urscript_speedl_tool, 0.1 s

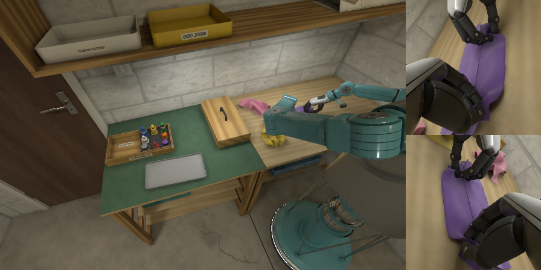R 624 795 856, -2 100 1, -92 -2 38, 6, tips 16 39 121, 20 57 123, 4 63 124. L 473 796 816, 1 100 2, -59 2 -81, 2, tips 16 -42 120, 21 -57 123, 4 -61 123. Base. Camera 1609, -4 75 66, 100 6 0

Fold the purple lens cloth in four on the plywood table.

speedl(in_tool([0.002, 0.003, 0.000, 0.00, 0.00, 0.00]), a=5) # right
rq_move(255) # right
set_thumb([0.005, 0.021, -0.004]) # right
set_index([0.000, -0.010, -0.001]) # right
set_middle([0.000, 0.000, 0.000]) # right
speedl(in_tool([0.003, -0.005, -0.001, 0.00, 0.00, 0.00]), a=5) # left
rq_move(255) # left
set_thumb([-0.001, -0.011, -0.008]) # left
set_index([0.000, 0.011, -0.004]) # left
set_middle([0.000, 0.010, -0.005]) # left
set_base([0.000, 0.000, 0.00])
